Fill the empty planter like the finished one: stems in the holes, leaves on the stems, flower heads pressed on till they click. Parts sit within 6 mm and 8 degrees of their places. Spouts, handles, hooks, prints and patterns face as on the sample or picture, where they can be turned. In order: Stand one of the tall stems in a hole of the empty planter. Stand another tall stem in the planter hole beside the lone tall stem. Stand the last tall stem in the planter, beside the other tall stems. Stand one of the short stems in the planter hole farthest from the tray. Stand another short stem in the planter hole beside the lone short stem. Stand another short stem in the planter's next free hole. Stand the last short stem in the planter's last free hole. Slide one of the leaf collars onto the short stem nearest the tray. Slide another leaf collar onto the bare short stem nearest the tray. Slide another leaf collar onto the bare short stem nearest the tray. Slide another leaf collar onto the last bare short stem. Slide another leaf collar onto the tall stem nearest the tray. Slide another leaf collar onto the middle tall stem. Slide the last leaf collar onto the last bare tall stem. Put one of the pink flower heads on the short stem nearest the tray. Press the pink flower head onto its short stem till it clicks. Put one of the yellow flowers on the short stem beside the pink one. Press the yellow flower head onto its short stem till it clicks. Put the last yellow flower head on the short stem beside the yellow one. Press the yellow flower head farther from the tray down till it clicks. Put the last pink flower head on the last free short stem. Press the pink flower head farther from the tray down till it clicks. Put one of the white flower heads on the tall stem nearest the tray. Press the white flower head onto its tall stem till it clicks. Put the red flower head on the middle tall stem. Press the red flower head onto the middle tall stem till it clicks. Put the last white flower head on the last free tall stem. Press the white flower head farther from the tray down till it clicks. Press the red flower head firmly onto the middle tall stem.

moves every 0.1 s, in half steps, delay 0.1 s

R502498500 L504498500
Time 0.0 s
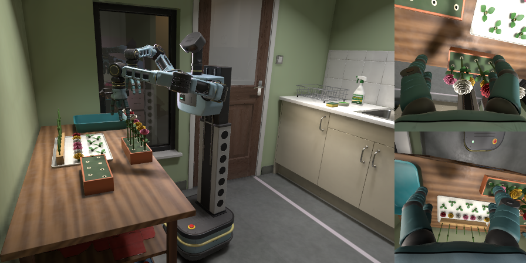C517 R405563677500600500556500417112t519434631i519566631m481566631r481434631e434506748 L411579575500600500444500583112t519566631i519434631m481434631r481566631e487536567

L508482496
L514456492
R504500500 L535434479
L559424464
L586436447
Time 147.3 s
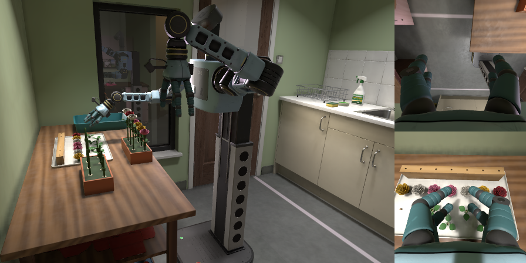C517 R347607637432564465455500589028t519478631i519522631m481522631r481478631e459569676 L490539442500600500457500590112t519566631i519434631m481434631r481566631e556517459

R487570594
R490566570500504500500
R495554544
R499534520
hold
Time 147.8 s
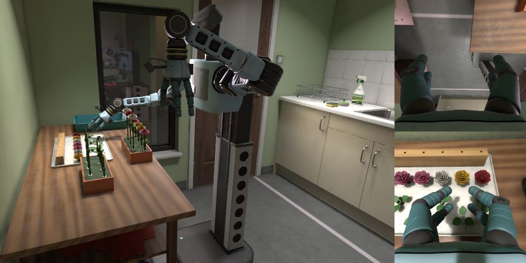C517 R344622655431564467458501591028t519478631i519522631m481522631r481478631e458571673 L490539442500600500457500590112t519566631i519434631m481434631r481566631e556517459

hold
hold
hold
hold
hold
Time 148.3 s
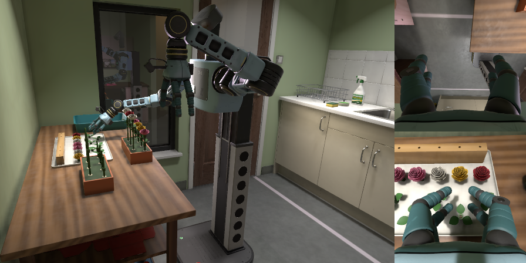C517 R344624656431564468458501591028t519478631i519522631m481522631r481478631e457572673 L490539442500600500457500590112t519566631i519434631m481434631r481566631e556517459

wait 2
R500518500
R500538502502500500500
R500550500
R502548500
R502532500
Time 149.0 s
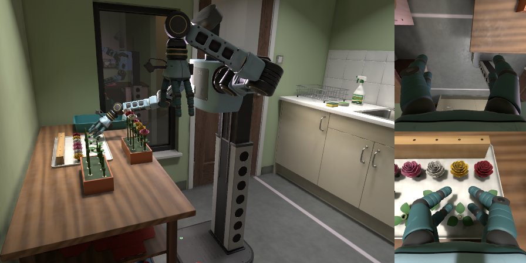C517 R344630656431565468458500591028t519478631i519522631m481522631r481478631e456573670 L490539442500600500457500590112t519566631i519434631m481434631r481566631e556517459

hold
R502502502
hold
Rt500504500i500495500m500496500r500504500
hold
Rt500504500m500496500r500504500
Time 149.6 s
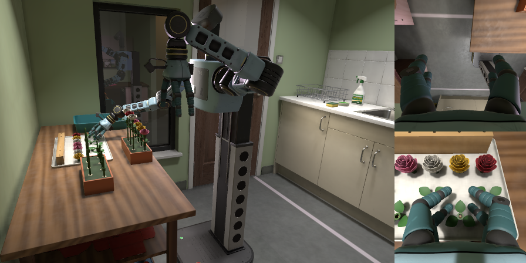C517 R344633656431565468458500591027t519478631i519522631m481522631r481478631e455574667 L490539442500600500457500590112t519566631i519434631m481434631r481566631e556517459

Rt500501500
Rt500501500i500498500m500498500r500502500
hold
hold
Rt500501500i500498499m500498499r500502499
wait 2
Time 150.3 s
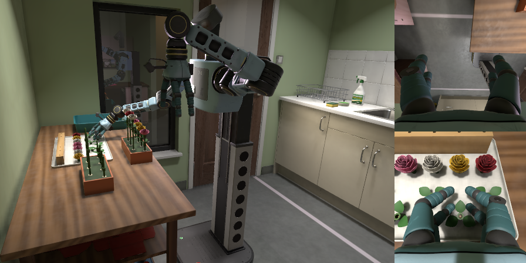C517 R344633656431565468458500591018t519482631i519516631m481518631r481482631e455574667 L490539442500600500457500590112t519566631i519434631m481434631r481566631e556517459

R502494500
R502488502m500498500r500502500
R502478502
R502468500
R510448486
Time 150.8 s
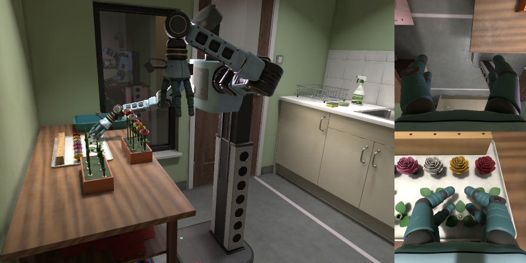C517 R344632656431565468458500591016t519483631i519515630m481518631r481482631e456574668 L490539442500600500457500590112t519566631i519434631m481434631r481566631e556517459

R519428471
R532410451
R542402437
R552400428
R558402422
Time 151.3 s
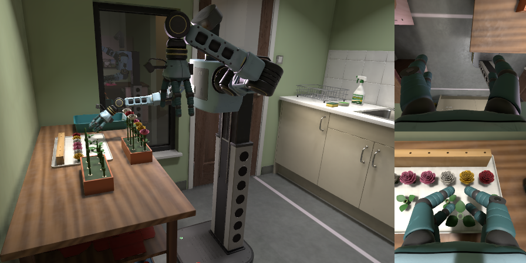C517 R348617649430565469459499591016t519483631i519515630m481518631r481482631e462570678 L490539442500600500457500590112t519566631i519434631m481434631r481566631e556517459

R562408420
R567414418e523492521
R571420416e520498513
R573424412e514502506
R575430410e506508496
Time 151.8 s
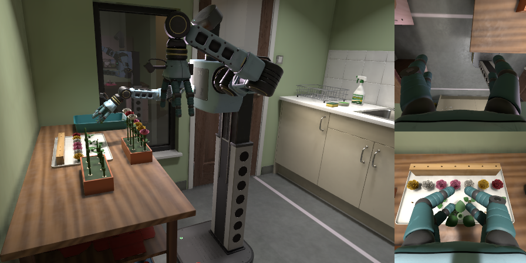C517 R362597632430565469459499591016t519483631i519515630m481518631r481482631e468567684 L490539441500600500457500590112t519566631i519434631m481434631r481566631e556517459

R575438408e498510492
R577444404e488514484
R577450400e479516477
R577458396498498500500e473520469
R577466394e465524457
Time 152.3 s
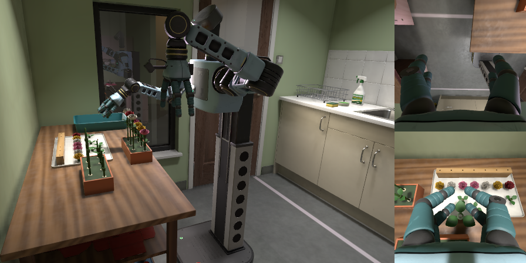C517 R378584612430564469459499591016t519483631i519515630m481518631r481482631e467570682 L490539441500600500457500590112t519566631i519434631m481434631r481566631e556517459

R573474390e458532441
R570482386e454538425
R564490382e455544409
R558496380e459544395
R552504378e463540387
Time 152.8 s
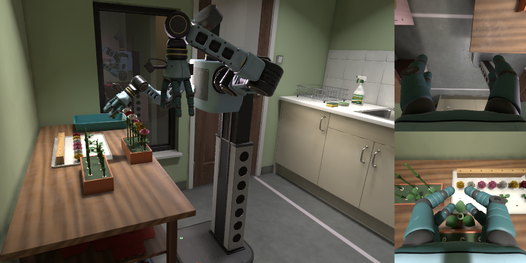C517 R393579587430564469459500591016t519483631i519515630m481518631r481482631e459577668 L490539441500600500457500590112t519566631i519434631m481434631r481566631e556517459

R544508375e472534383
R536514373e478526381
R528520373e486518384
R518526372e489510388
R508530372e495504392
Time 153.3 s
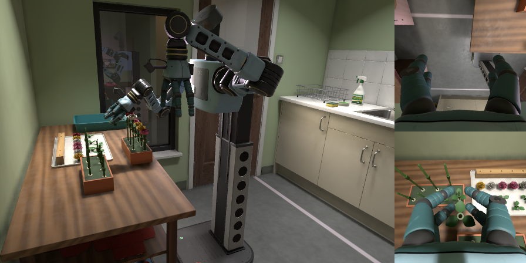C517 R402581560430564469459500591016t519483631i519515630m481518631r481482631e453584643 L490539441500600500457500590112t519566631i519434631m481434631r481566631e556517459

R498534374e497496396
R490538376e499490400
R482542383e501484406
R477542393498498500500e503480416
R478540419e502482436
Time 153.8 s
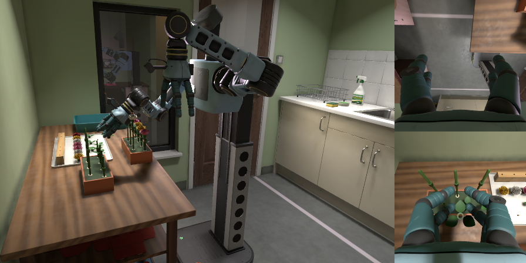C517 R402588532430564469459499591016t519483631i519515630m481518631r481482631e452582619 L490539441500600500457500590112t519566631i519434631m481434631r481566631e556517459

R482536445
R489526474
hold
R498506502
hold
